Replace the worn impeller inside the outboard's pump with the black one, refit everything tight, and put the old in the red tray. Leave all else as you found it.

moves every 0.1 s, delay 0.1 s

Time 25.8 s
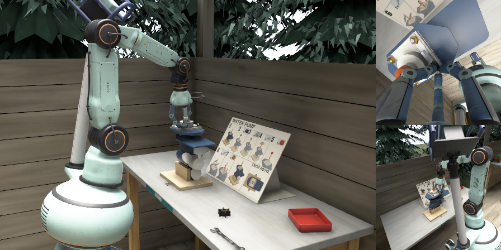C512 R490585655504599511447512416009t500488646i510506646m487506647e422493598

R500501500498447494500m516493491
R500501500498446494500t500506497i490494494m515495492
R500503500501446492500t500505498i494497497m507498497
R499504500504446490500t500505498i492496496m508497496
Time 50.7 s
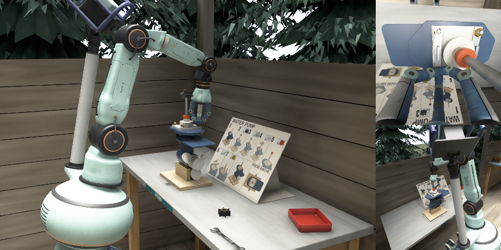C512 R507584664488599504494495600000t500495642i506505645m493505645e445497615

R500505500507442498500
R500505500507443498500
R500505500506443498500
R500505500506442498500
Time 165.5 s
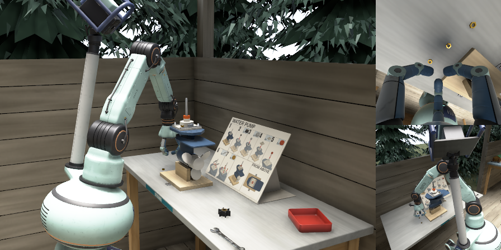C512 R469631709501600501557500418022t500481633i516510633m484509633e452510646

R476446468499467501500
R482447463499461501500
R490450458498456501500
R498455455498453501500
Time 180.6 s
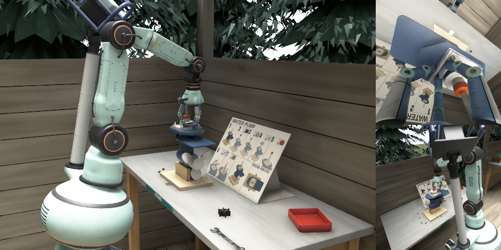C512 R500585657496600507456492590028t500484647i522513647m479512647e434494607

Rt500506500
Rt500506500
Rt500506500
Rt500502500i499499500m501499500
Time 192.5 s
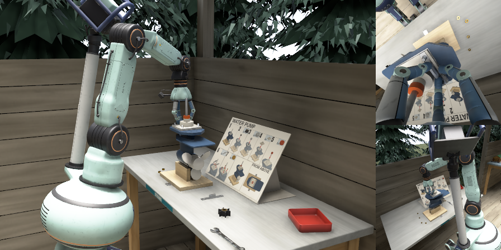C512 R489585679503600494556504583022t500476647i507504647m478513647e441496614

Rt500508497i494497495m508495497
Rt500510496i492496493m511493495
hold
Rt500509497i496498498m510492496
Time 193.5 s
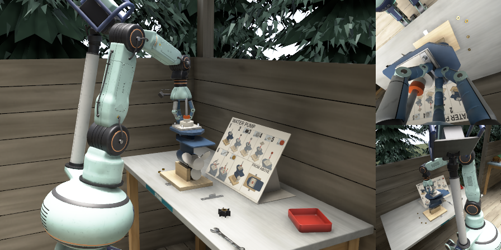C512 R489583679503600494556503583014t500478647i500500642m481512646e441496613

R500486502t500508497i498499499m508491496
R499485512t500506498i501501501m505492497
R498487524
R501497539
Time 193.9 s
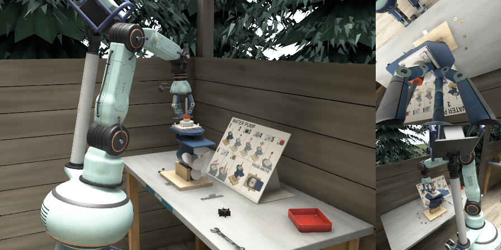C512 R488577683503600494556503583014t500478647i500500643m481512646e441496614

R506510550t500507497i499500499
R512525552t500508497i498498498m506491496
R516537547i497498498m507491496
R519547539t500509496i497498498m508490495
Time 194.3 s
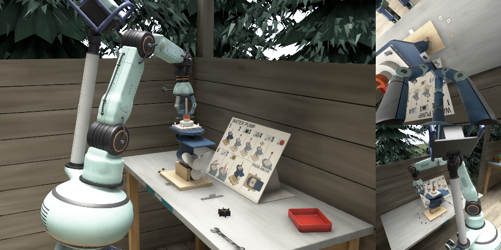C512 R491584704503600493556504583014t500478647i500500642m481512646e449501630

R521553531
R523556523
R523558516
R524558510
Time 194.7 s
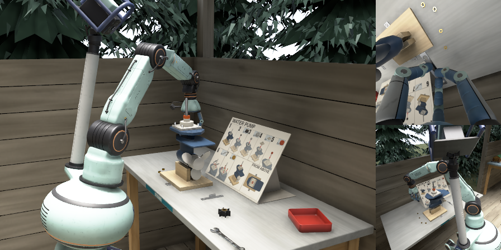C512 R501610717503600493556504583014t500478646i499500642m481512646e461516650

R524561506
R524560502
R523559499
R518552497
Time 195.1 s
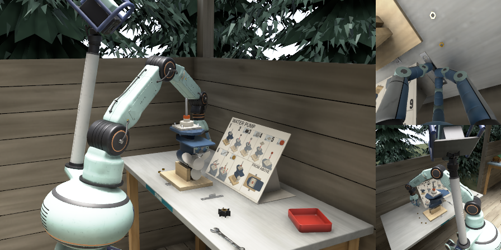C512 R511636719503600493556504583014t500478646i499500642m481512646e470530659

R511543498i498499499m508489495
R505529498
R502516499
R500507499
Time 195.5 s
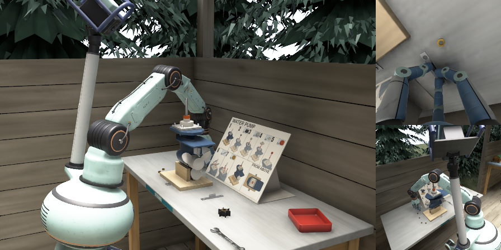C512 R514649718503600493556504583014t500478646i499500642m481512646e473536662

hold
R500500500
hold
Rt500507497i499500499m507492496
Rt500502499i499500500m502497499
Rt500499500i501501500m499501500
Rt500497500i503502500m497501500
Rt500495500i505503500m496502500
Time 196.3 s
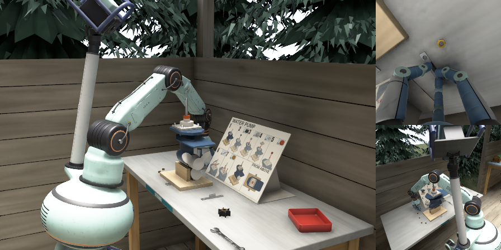C512 R514650718503600494556503583016t500477647i500500642m479513647e474537662

Rt500488500i523513503m489505500
Rt500491500i523513504m491504500
Rt500498500i519511503m497501500
Ri510505502m502499500
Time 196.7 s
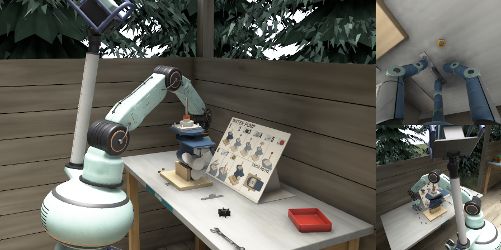C512 R514650718503600494556503583044t500466647i519512645m470517647e474537662

Ri505502501
hold
Ri501501500
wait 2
R500496500t500501500
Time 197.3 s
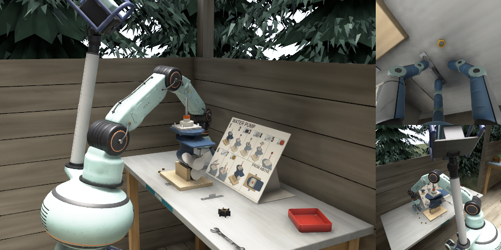C512 R514650718503600494556503583046t500469647i526515647m473516647e474537662

R500491500
R500489500
R500487500
R500477498
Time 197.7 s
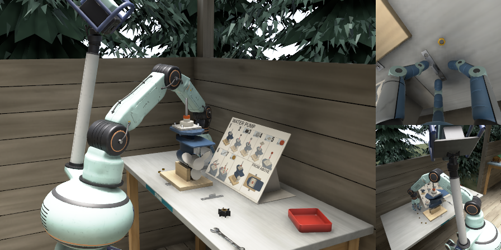C512 R515646718503600494556503583045t500470647i526515647m473516647e473535661

R500465496
R501452493
R501443491
R500439489
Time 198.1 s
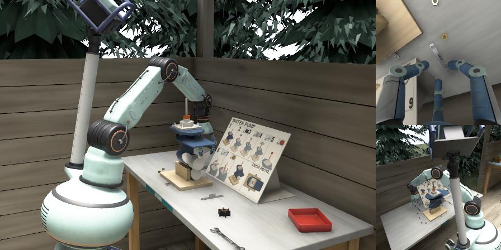C512 R515629716504600494556503583045t500470647i526515647m473516647e470527656

R499438488
R499437486
R498438484500500501500
R496439483
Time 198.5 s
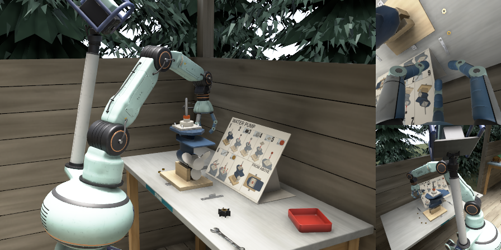C512 R514601710504600494555503583045t500470647i526515647m473516647e464516646

R494439480
R492441477
R491441473500500501500
R488446469501500501500
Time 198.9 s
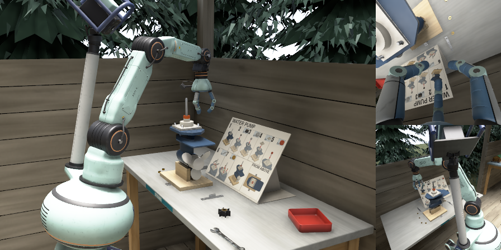C512 R512575701503600495555502583045t500470647i526516647m473516647e458507636

R485449465
R481454460501501501500
R477463455501500502500
R474480454501500502500
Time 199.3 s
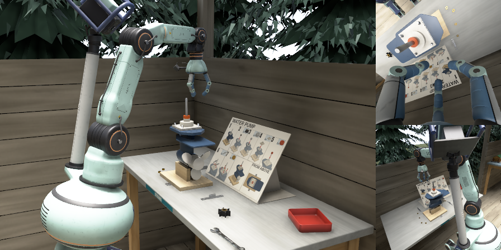C512 R503552682502600498555500583045t500470647i526516647m473516647e445497618

R474497457501500501500
R480509470501500501500
R488514485
R496510494
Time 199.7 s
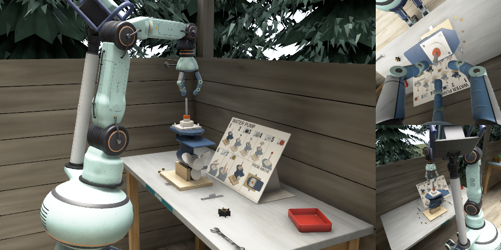C512 R495553669501600501555499583045t500470647i526516647m473516647e435494607

R499504498
hold
hold
hold
R500509501500501501500
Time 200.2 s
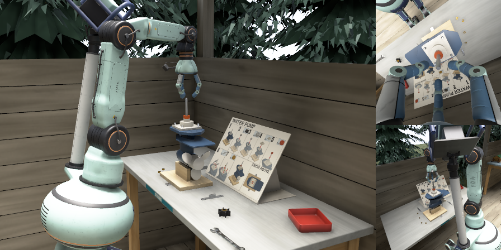C512 R494555668501600500555500583045t500470647i526516647m473516647e434494605

R500519500
R500529500
R499535500
R499534500
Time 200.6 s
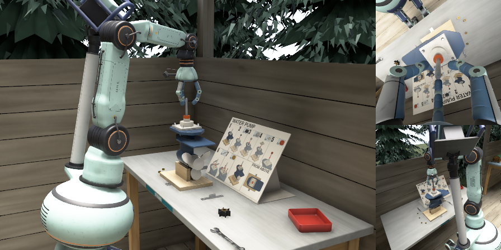C512 R494564669500600500556500583045t500470647i526516647m473516647e434494606

R500531500
R500523500
R500514500
R500507500
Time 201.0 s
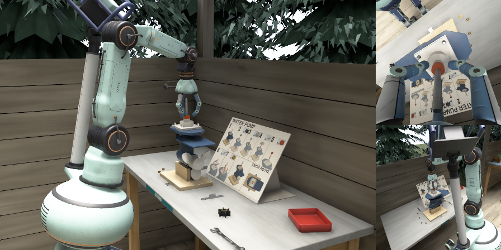C512 R494576669500600500556500583045t500470647i526516647m473516647e435494607

hold
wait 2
Rt500505500i496497500m504497500
hold
Rt500505500i496497500m504497500
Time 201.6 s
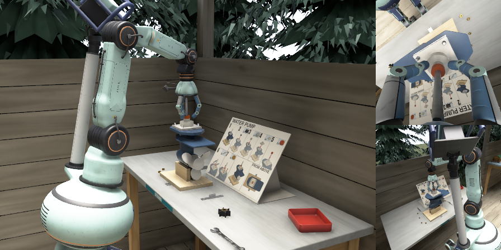C512 R494577669500600500556500583043t500471647i526515647m474515647e435494607

Rt500505500i496498500m504498500
Rt500505500i496498500m504498500
Rt500505500i496498500m505498500
Rt500503500i496498500m505498500
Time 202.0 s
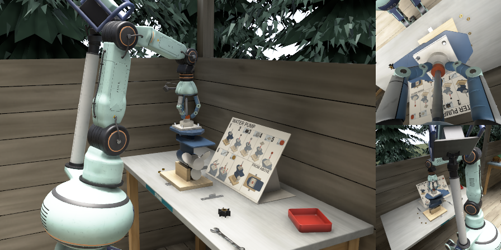C512 R494577669500600500556500583031t500478647i521512647m479512647e435494607

Rt500500499i496498500m502499500
Ri496498500m500500499
Rt500504498i497498498m504497498
Rt500508498i494497497m508495497
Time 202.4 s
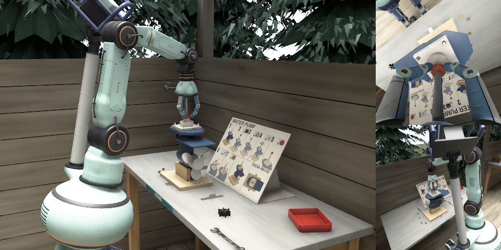C512 R494577669500600500556500583027t500478646i517510647m481511647e435494607

Rt500509497i493496496m510495496
R500497500t500508498
R500491500
R500482500
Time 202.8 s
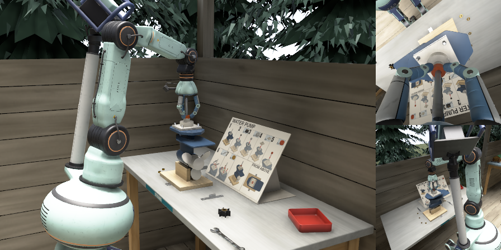C512 R494576668500600500556500583024t500480647i517510646m482511646e435494607

R500474500t500508497m509495496
R500468501t500507497m508495497
R500466501t500508497i492495496m509494496
R500465500t500509496i490494495m510494495
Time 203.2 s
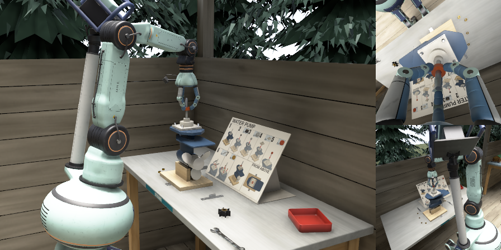C512 R494566668500600500556500583024t500480647i517510646m482511646e434494606

R500465500t500510496m511493495
R494475511
R484489528t500509496i489494495
R477508541
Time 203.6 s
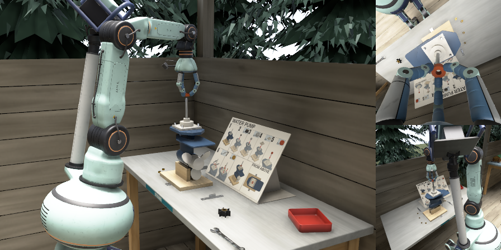C512 R492552672500600500556500583024t500481647i517510646m482510646e435494607

R475525546
R478539543
R482548538
R485554530
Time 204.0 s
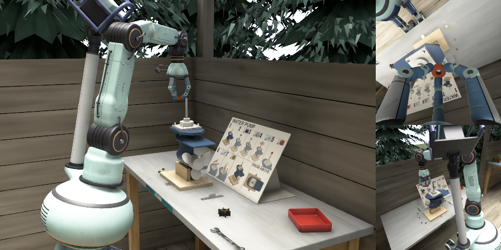C512 R483561689500600499556501583024t500481647i517510646m482510647e440496613

R488558525
R490561521
R492562517
R494563514
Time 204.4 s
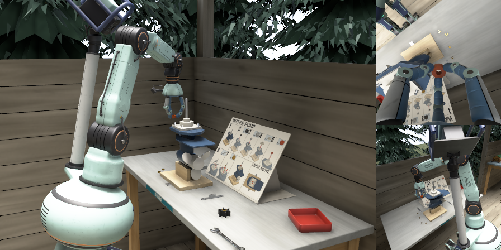C512 R476589701500600499556501583024t500481647i517510646m482510647e446500627

R495563511
R496564508
R497564506
R498565505i490492495m512494495
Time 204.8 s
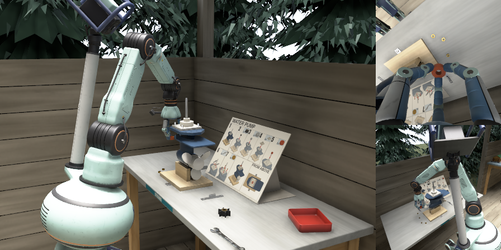C512 R474613706500600499556501583024t500481647i517510646m482510647e450504636

R499564503
R500557502
R500546500
R500534499
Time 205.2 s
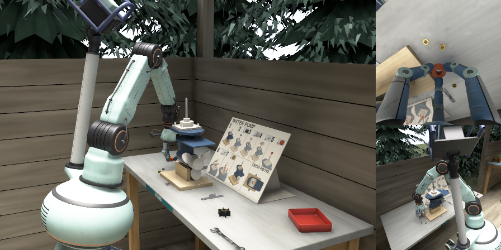C512 R474640708499600499556501583024t500481647i518509646m483511646e456514651

R500521499
R500510500t500508497i490495495m508494496
Rt500506498i492496496m507495497
hold
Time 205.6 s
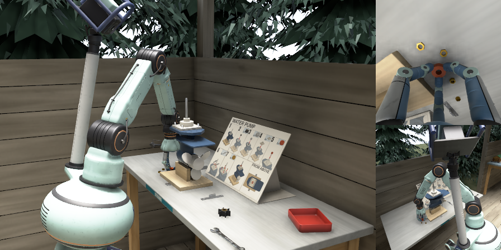C512 R474650708500600500556500583024t500481647i518509646m483511646e458519656

hold
Rt500503498i496498498m504497498
Rt500501500i499500500m501500500
Rt500498500i502501500m498501500
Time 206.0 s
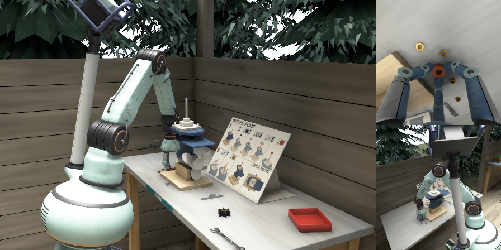C512 R474650708500600500556500583025t500480647i518510646m483511647e458519656

Rt500496500i503502500m496502500
Rt500489500i508505500m491505500
Rt500489500i508505500m490505500
Rt500490500m491504500
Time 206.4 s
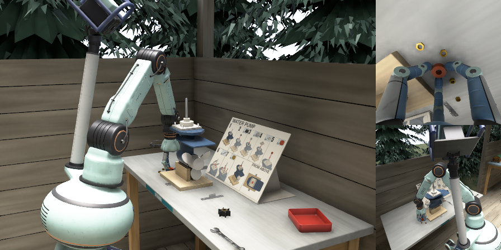C512 R474650708500600500556500583037t500473647i523513646m478514646e458519656

Rt500494499i504503500m493503500
Rt500501500i503502500
Rt500503500i498499500m501499500
Rt500507499i493496498m508495498
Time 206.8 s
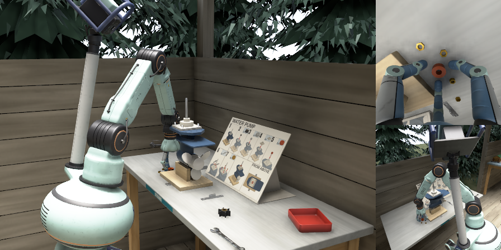C512 R474650708500600500556500583049t500468647i527516646m470517646e458519656

Rt500508498i488493497m513493497
Rt500508497i489494496m512493496
R500498500t500499501i503502502m499501502
R500494500
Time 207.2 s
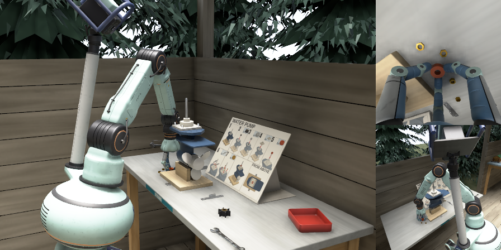C512 R474650708500600500556500583029t500475645i518510644m481511644e458519656

R500490500i507504503m494504503
R500488500m497502501
R501482500i501500500
R501473500
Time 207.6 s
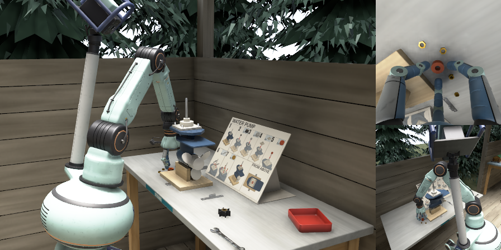C512 R474645707500600500556500583040t500472646i524514647m476514647e457516652

R502461500
R504449499
R505441498
R505440497
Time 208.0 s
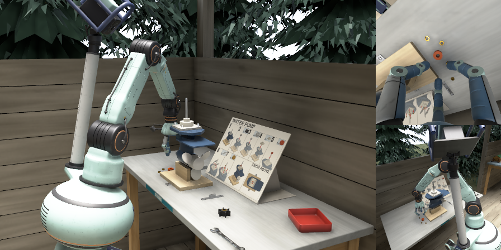C512 R475627707500600500556500583040t500472646i524514646m475514647e454510645

R505440496
R506439494
R507440492
R507440489
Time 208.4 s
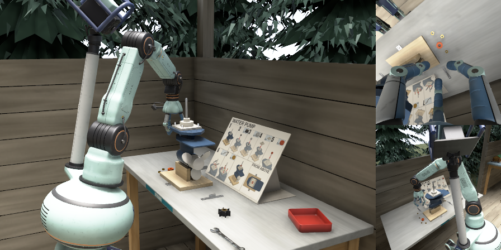C512 R477600705500600501556500583040t500472646i524514646m475514647e448502632

R508442486
R510441483
R511444480
R512446475
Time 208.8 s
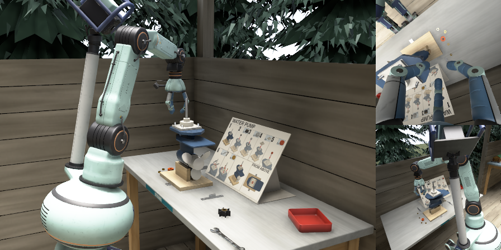C512 R481574698500600501556500583041t500472646i524514646m475514647e444498621

R514452468
R516457460
R518469456
R519485456
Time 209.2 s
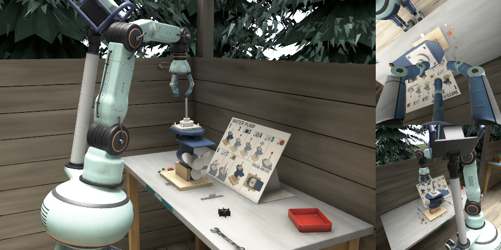C512 R489553681500600501556499583041t500472646i524514646m475514647e438495610

R517499462
R512509474
R507510486
hold
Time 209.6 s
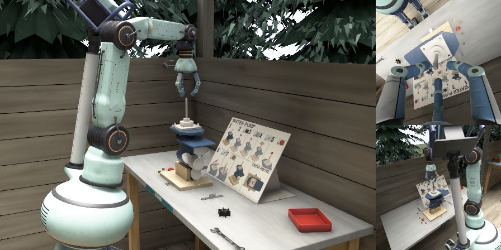C512 R494554669499600501556500583041t500472646i524514646m475514647e434494606

R501501499
hold
hold
hold
R500511500
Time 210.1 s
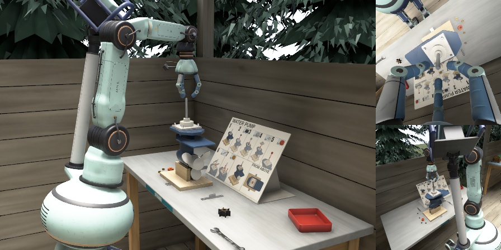C512 R494554669500600500556500583041t500472646i524514646m475514647e434494606

R500522500
R501532500
R501539500
R500540500
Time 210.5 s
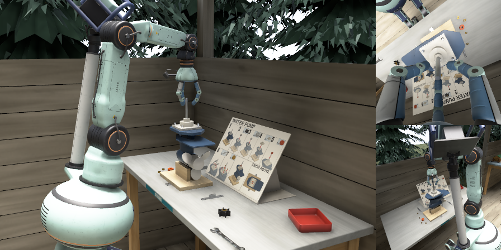C512 R495565669500600500556500583041t500472646i524514646m475514647e434494606

R500536500
R500526500
R500516500
R500508500
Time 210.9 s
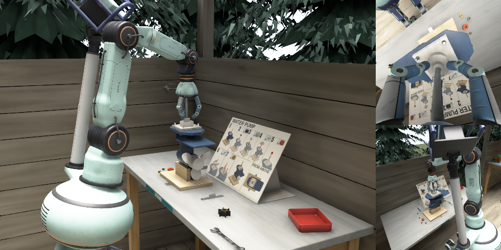C512 R494580669500600500556500583041t500472646i524514646m475514647e436494608

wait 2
R500500500
Rt500505500i496498500m505497500
hold
Rt500505500i496498500m505497500
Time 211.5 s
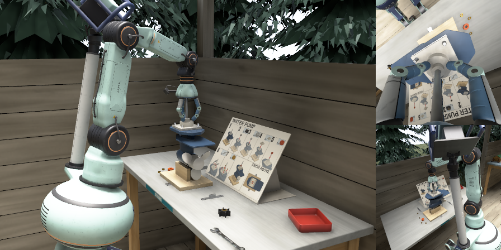C512 R494580669500600500556500583036t500474646i523513647m477513647e436494608

Rt500505500i496498500m505497500
Rt500505500i496498500m505497500
Rt500505500i496498500m505497500
Rt500499500i496498500m505497500
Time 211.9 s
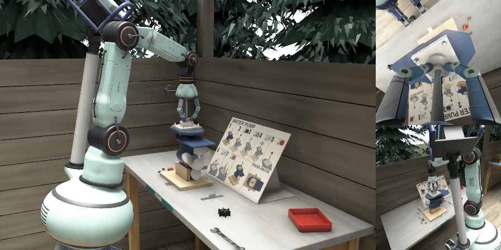C512 R494580669500600500556500583025t500480647i518511647m483510647e436494608

Rt500502499i498499499m503498498
Rt500506497i494497497m507496496
Rt500510496i491495495m510494494
R500499500t500510496i489494495m511493494
R500493500
R500485500
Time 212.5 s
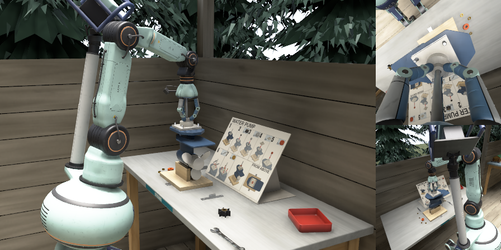C512 R494580669500600500556500583022t500481646i517510646m484509647e436494608

R500475500i491494495
R500467500
R500464500
R500462500
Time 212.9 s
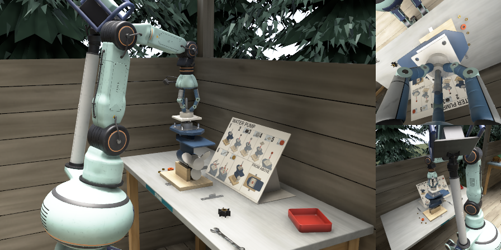C512 R494568669500600500556500583022t500480646i516510646m485509647e435494606

R500462500
R500463500
R500464500
R498465503
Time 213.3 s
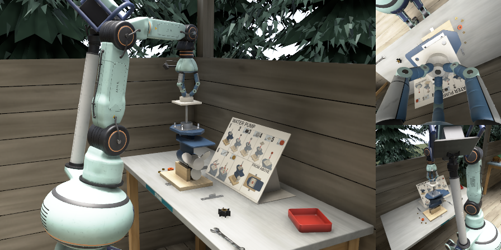C512 R494551669500600500556500583022t500480646i517510646m485509646e434494606

R491471517
R483481533
R479502545
R480524548
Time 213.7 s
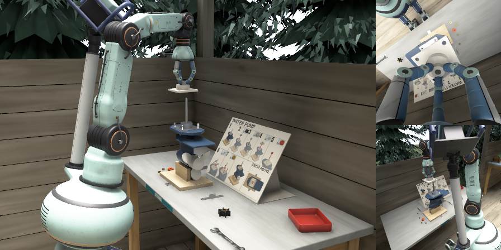C512 R488542681500600500556500583022t500480646i517510646m485509646e439495611

R482539547
R485547544
R488550539
R490554535
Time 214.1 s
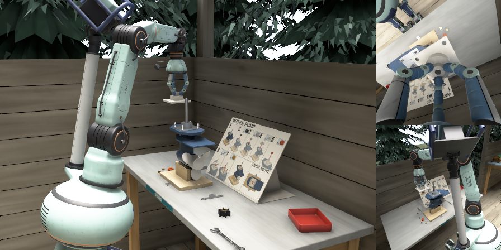C512 R482558698500600499556501583022t500480646i517510646m485509646e443497619

R491556533
R492558532
R493559531
R493558528i491493495m510492494
